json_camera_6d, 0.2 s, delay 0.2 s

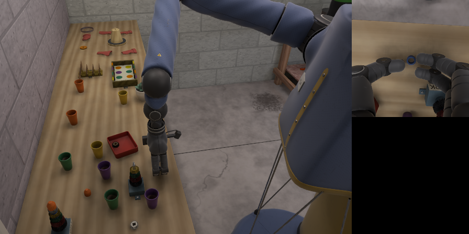R -66 184 1067, 0 80 61, 19 60 -78, 18, tips 0 -21 158, 15 19 161, -15 20 160. Camera 1556, 1 -80 -60
{"arm": {"position": [-0.066, 0.184, 1.067], "rotation": [0.982, -0.111, 0.152, 0.188, 0.596, -0.781], "gripper": 0.018, "thumb": [0.000, -0.021, 0.158], "index": [0.015, 0.019, 0.161], "middle": [-0.015, 0.020, 0.160]}}

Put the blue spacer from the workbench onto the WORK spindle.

{"arm": {"position": [-0.066, 0.194, 1.075], "rotation": [0.982, -0.109, 0.153, 0.187, 0.596, -0.781], "gripper": 0.018, "thumb": [0.000, -0.020, 0.158], "index": [0.015, 0.019, 0.161], "middle": [-0.015, 0.020, 0.161]}}
